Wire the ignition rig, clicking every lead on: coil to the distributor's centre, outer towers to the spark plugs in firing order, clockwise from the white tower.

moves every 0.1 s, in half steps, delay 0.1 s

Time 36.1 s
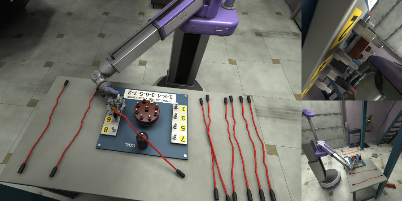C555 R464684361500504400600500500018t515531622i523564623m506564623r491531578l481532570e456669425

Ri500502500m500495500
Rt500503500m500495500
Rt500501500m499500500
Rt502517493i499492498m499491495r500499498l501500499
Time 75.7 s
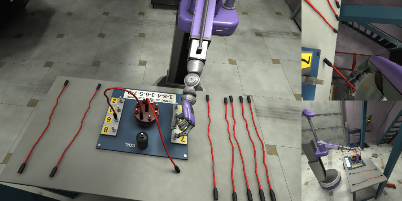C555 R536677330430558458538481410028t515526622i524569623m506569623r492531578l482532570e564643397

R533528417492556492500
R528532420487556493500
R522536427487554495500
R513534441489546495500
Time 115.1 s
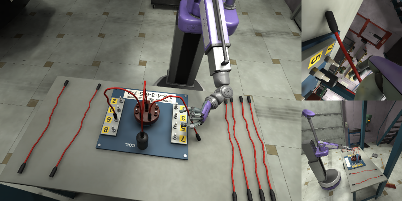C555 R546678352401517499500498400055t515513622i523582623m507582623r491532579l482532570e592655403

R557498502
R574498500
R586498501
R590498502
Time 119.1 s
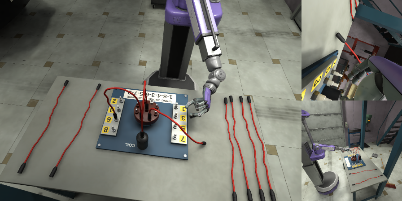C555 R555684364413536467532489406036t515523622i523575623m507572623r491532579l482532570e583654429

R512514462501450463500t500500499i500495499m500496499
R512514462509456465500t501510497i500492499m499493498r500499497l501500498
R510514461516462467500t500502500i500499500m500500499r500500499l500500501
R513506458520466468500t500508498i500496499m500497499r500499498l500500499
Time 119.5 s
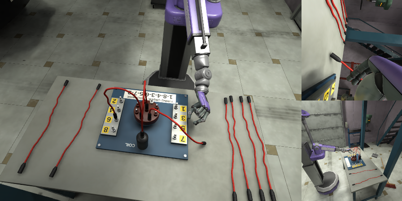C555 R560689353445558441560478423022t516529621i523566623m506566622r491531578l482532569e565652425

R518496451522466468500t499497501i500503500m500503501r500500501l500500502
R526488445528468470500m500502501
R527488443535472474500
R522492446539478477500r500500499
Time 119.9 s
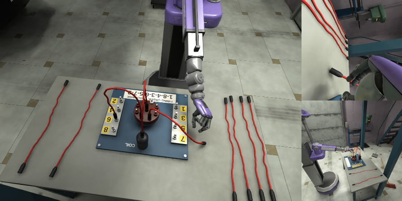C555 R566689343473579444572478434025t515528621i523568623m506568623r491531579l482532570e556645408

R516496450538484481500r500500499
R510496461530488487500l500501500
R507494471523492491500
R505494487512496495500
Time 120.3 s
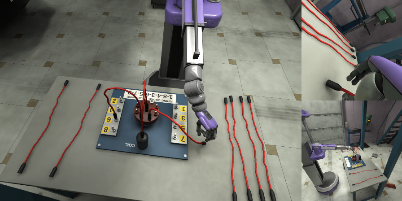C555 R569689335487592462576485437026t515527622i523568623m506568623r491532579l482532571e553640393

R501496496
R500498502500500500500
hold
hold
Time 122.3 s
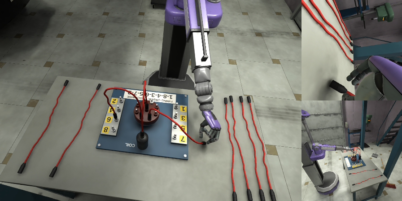C555 R573696335465576445570482431026t515527622i523568623m506568623r491532578l482532570e567652403

R492516490
R495506497
hold
hold
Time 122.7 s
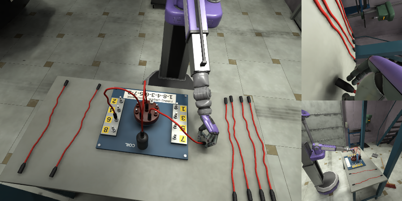C555 R571701332464575444570482431026t515527622i523568623m506568623r491532578l482532570e566656401

Rt500501500i500501500m500498500
Rt500504500i500498500m500495500
Rm500495500
Rt500504500m500495500
Rt500504500i500497500m500495500
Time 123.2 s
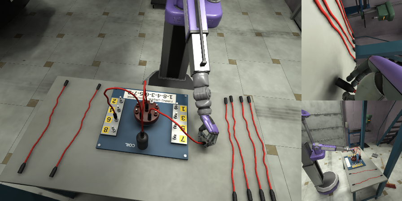C555 R571701332464575444570482431019t515531622i523566623m506563623r491532578l482532570e566656401

Rm500495500
Rt500503500i500497500m500495500
Rt500504500i500497500m500495500
Rt500499500i500497500m500500499
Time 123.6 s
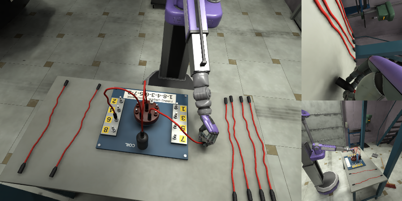C555 R571701332464575444570482431013t515533622i523563623m506559624r491532578l482532570e566656401

Ri500497500
Rt500502499i500501500m500497499
Rt501513496i500497499m500492498r500499498l501500499
Rt503523491i499491497m499487495r500499496l501499496
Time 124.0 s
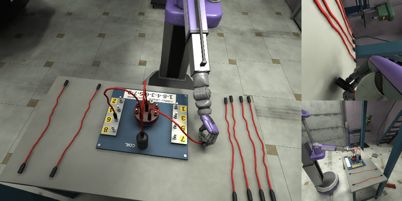C555 R571701332464575444570482431013t515532622i523562623m506558623r491532578l482532570e566656401

Rt504528487i498486496m499484492l502499496
Rr500499496l502499496
Rt503526488r500499496l502500496
Ri498489496r500499496l501499496
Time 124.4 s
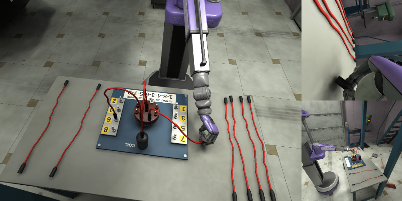C555 R571700332464575444570482431009t517535622i524561622m510557623r492530574l483531565e566656401

Rm495484492r500499496l501499496
Rt502527487i498489497r500499496l500499496
hold
Rr500499496l500500498
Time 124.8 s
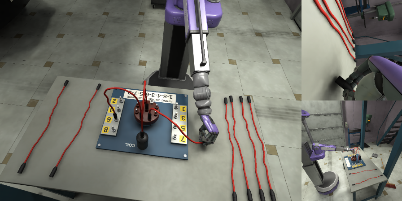C555 R571701332464575444570482431009t517535622i523561622m509556623r492529570l483530560e566656401

R498496501r500499496l500501498
R498478501
R496458501m496484491r500500496
R489442503501496502500
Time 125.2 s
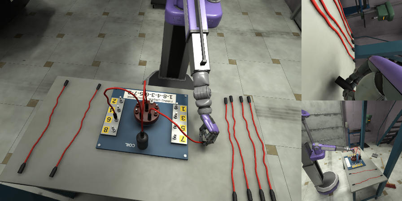C555 R571696332464575445570482431009t516535622i523561623m507556623r492528566l483531557e566653401

R481440510501490504500
R477452519500484506500t503528487i498486496m502486494r500501497l501500500
R477468527502480509500
R476474531500476510500
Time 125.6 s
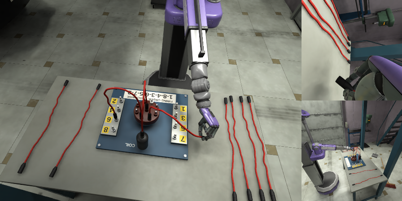C555 R568687335466574442577486437007t516535622i523561623m501554622r492529565l483531557e562645403

R473476534498474510500
R470478536496472509500
R469480535494470509500
R466480539492468506500
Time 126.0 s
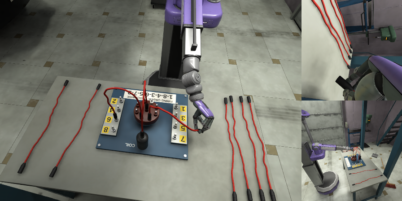C555 R563683341473571435588491454007t516535622i523561623m501554623r492529564l483531556e553641408

R463482540488466505500
R460484544486464507500
R460484546482460506500
R457486547480460505500
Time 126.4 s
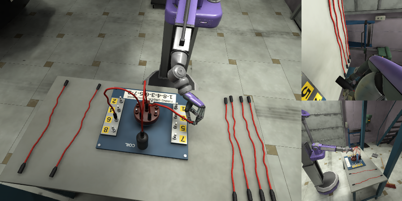C555 R555679350488563423597492479007t516535622i523561623m501554623r492529564l483531556e539639415

R455488549478460505500
R457492547476460504500
R460494544477462502500
R463496540477466502500
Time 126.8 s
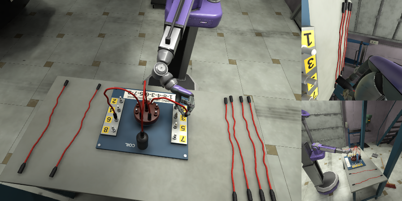C555 R548676359511549413599494509007t516535622i523561623m501554623r492529564l483531556e524642420

R466498537479468501500
R472500530483472502500
R476504523485478501500
R484516513489484501500
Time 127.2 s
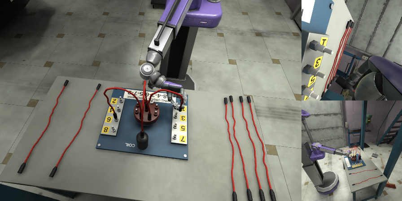C555 R541675367531534411594498533007t516535622i523561623m501554623r492529564l483531556e509646422

R493524504494490500500
R498518500
hold
hold
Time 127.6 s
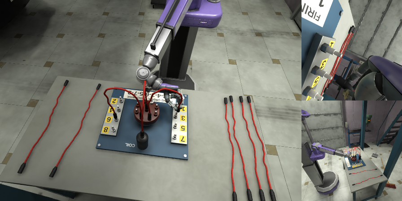C555 R540678367535532412593499537007t516535622i523561623m501554623r492529564l483531556e507650421

hold
R494504499
R489510495
R490510498
R496508501
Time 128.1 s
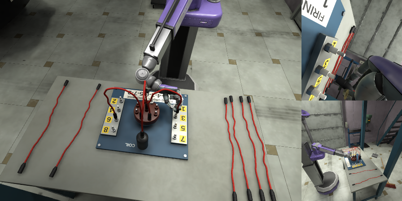C555 R539680366535532412593499537007t516535622i523561623m501554623r492529564l483531556e506651420

R500508502
R500510500
hold
hold
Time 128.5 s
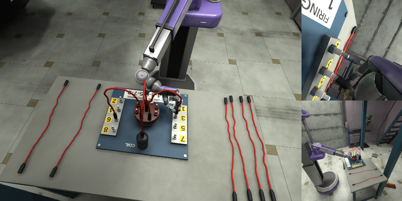C555 R539682366535532412593499537007t516535622i523561623m501554623r492529564l483531556e506653420

hold
hold
hold
hold
R503506505496500509500t504534481i498482494m504483490l500500501
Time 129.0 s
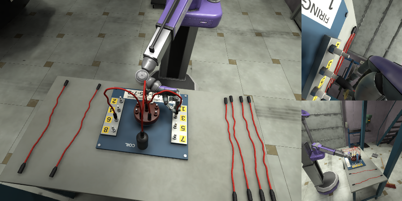C555 R539682366535532412593499537007t516535622i523561623m501554623r492529564l483531556e506653420

R504512509494502515500t508548465i496472488m503475483r500500499l500500502
R504516509495502511500t510552456i495467485m502470478
R500524506t510553455l501500501
R500524502t510553454i494468484m498469477
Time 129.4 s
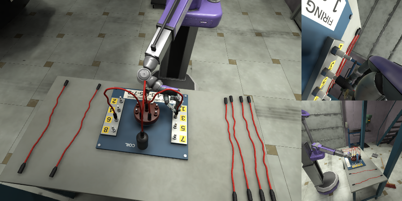C555 R540684367532531411593507536006t517536622i524560622m505554623r492529564l483531557e508653422

R499528498502498500500t510554454i494467484m498468477
R495530497502490500500
R489526495502484500500
R491528496503496503500t513554453m497466475
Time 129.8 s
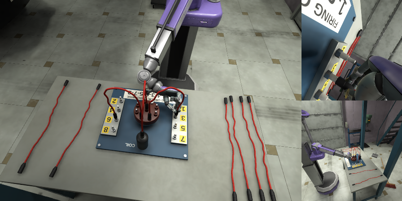C555 R540686368536530412591507540006t514536621i524560622m505555624r492529564l483531557e506656419

R496528499503512503500
R500528498503522503500
R500528498503522503500
R497526497503506503500
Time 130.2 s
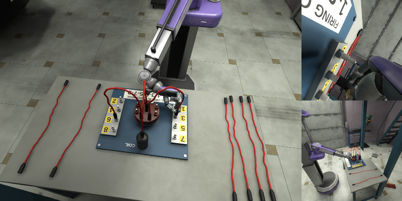C555 R540686368531530410594507534006t512536621i523560622m505555624r492529564l483531557e509656422

R491526496501488502500
R491526496501486502500
hold
hold
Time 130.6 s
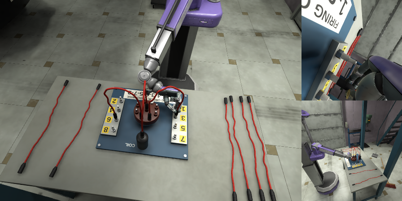C555 R540686368533530410593506536006t512536621i523560622m505555624r492529564l483531557e508657422

R495518497t514553457m497466475
R496508499t511545470i496476490m498475483r499500502l500500502
R498502501t505517493i499494498m500496494r499501507l500500509
R499494506t503493500i500507500m501511498r499502512l500501509
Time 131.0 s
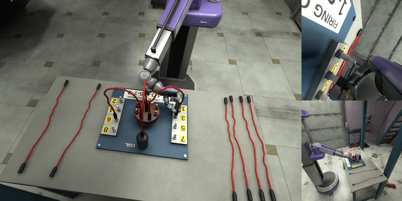C555 R540686368532531411593506536006t513536621i523560622m506555624r492529565l483531557e508656422

R496480517t502489501i500508501m500513499l499501511
R492466533501500502500t502488501i500508500m500513499r500502506
R497460553506502501500t500492501i500504500m500506500r500501503l500500504
R513464563514504501500t500498500m500501500l500501502
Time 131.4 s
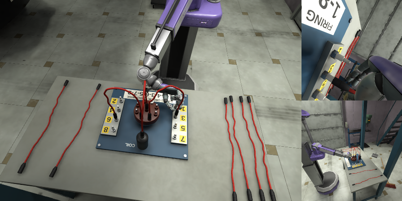C555 R539682371532532411593508536025t515528622i524568623m506568623r492531577l482532569e508651425

R551482552530508503500t500501500i500499500
R586502536544514505500
R601512523549516504500m500499500
R603514517550516504500
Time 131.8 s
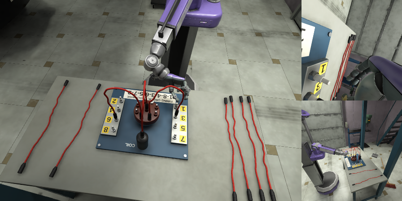C555 R551680382524554420595502530028t516526622i524568623m506569623r492531578l482532570e525640435

R602516513549516504500
R602518511547516503500
R599516508544516505500
R599518508544516505500
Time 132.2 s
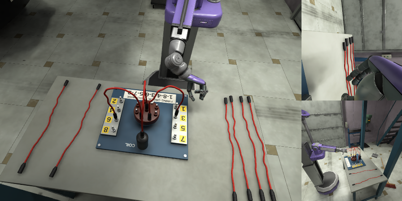C555 R570684386514577438598498519027t516526622i524568623m506569623r492531578l482532570e541636432

R599520508542516504500
R599520508542518504500
R601520509542518504500
R597518508540518504500
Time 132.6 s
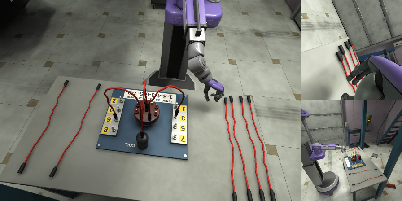C555 R591689388503594465600499506027t516526622i524568623m506569623r492531578l482532570e562634425

R587518505538518505500
R575516504532516506500
R561512505526512504500
R546508505520510503500
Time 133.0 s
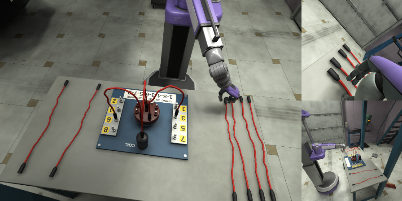C555 R610693390495600491600504493027t516526622i524568623m506569623r492531578l482532570e580636416

R524504504510506500500
hold
hold
hold
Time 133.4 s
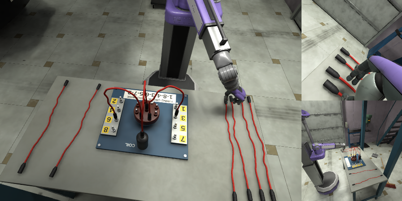C555 R616695391493600501599507489027t516526622i524568623m506568623r492531578l482532570e586636414

hold
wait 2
R498500500
hold
R498498501
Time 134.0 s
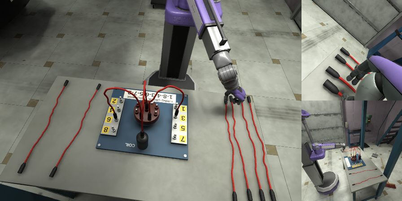C555 R616695391494600501599507489027t516526622i524568623m506568623r492531578l482532570e586637413

hold
R497500503500502500500
R493514513500510498500
R490528522500516498500
R492538523500512500500
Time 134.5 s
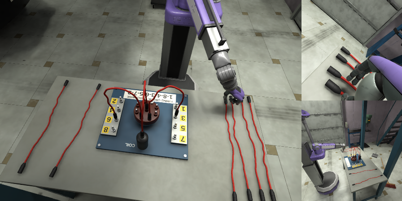C555 R616697393494600502599506485027t516526622i524568623m506568623r492531578l482532570e585638415

R496540516
R498534508
R497524503
R498512501
